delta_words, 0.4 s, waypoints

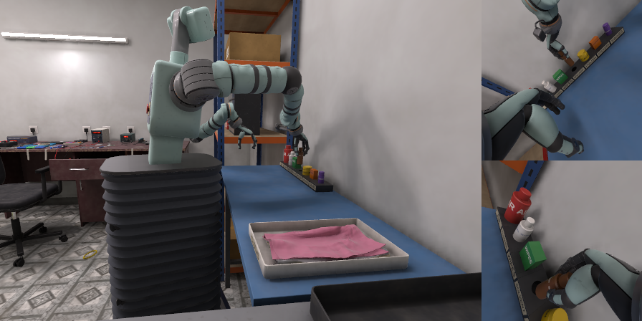R 292 194 1193, -1 100 0, 83 1 56, 21, tips 13 21 104, 17 55 105, 3 54 105. L 33 172 1247, 0 100 1, -98 0 -22, 59, tips 13 -3 105, 18 -75 106, 4 -74 105. Base. Camera 308, 0 19 98, 100 -1 0

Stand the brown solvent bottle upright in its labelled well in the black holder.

R right 13 down 20 away 9 tipaway 0 close 14t502514496i500490497m500496499 L near 1 tipaway 0t500501500i500499500m500500500 B500500501
